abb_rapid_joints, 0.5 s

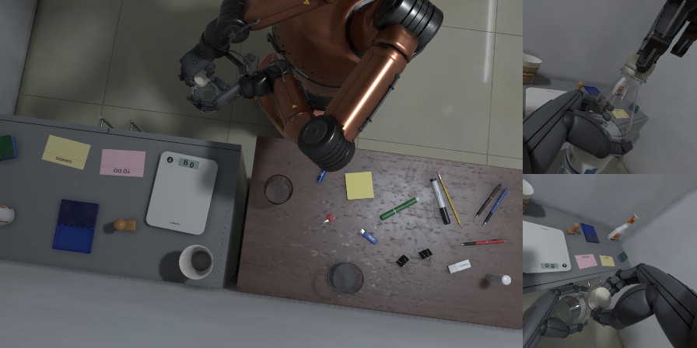R joints -84 72 -79 126 -93 -25 146, 447 -41 1091, 1 1 -100, 97 -26 0, 28, tips 12 17 104, 20 59 106, 5 57 106, -8 36 47. L joints 21 80 25 127 156 84 -151, 458 -56 996, 46 -86 -20, -88 -47 -1, 47, tips 13 -10 104, 17 -75 107, 3 -65 106, -11 -69 103. Torso joints 236. Camera 577 363 2216, -9 -11 -99, -79 61 0
T_ROB_R: MoveAbsJ [-84.1,72.0,-79.1,125.8,-92.8,-25.5,145.8], vmax, fine, tool0;
T_ROB_R: g_MoveTo 28.5;
T_ROB_R: Set_thumb [12.5,17.1,104.4];
T_ROB_R: Set_index [19.9,59.2,105.7];
T_ROB_R: Set_middle [5.2,57.2,105.7];
T_ROB_R: Set_ring [-8.4,36.4,46.8];
T_ROB_L: MoveAbsJ [21.5,79.7,25.3,127.4,156.3,83.6,-151.3], vmax, fine, tool0;
T_ROB_L: g_MoveTo 47.4;
T_ROB_L: Set_thumb [13.0,-9.7,104.2];
T_ROB_L: Set_index [17.2,-74.9,107.1];
T_ROB_L: Set_middle [3.2,-64.6,105.9];
T_ROB_L: Set_ring [-10.5,-68.7,102.9];
Set_torso [236.2];

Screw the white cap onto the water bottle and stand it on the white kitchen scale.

T_ROB_R: MoveAbsJ [-84.0,72.3,-78.8,125.5,-93.3,-25.7,145.9], vmax, fine, tool0;
T_ROB_R: g_MoveTo 62.2;
T_ROB_R: Set_thumb [12.5,1.4,103.9];
T_ROB_R: Set_index [20.0,76.3,105.3];
T_ROB_R: Set_middle [5.3,76.5,105.2];
T_ROB_R: Set_ring [-8.4,34.2,54.0];
T_ROB_L: MoveAbsJ [21.5,79.3,25.5,127.6,156.9,83.2,-151.2], vmax, fine, tool0;
T_ROB_L: g_MoveTo 32.0;
T_ROB_L: Set_thumb [15.3,-27.8,102.3];
T_ROB_L: Set_index [17.3,-69.8,107.3];
T_ROB_L: Set_middle [3.7,-52.0,102.4];
T_ROB_L: Set_ring [-11.5,-69.4,102.9];
